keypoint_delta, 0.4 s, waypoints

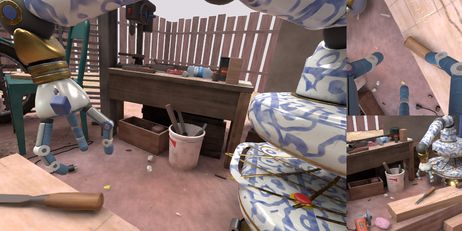R -161 203 320, 31 95 1, -95 31 -2, 80, tips 0 -48 147, 41 24 146, -41 24 146. Camera 547, 3 31 95, 100 -10 0

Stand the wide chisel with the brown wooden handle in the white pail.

R501535479507497493499502502t500500500i500500500m500500500
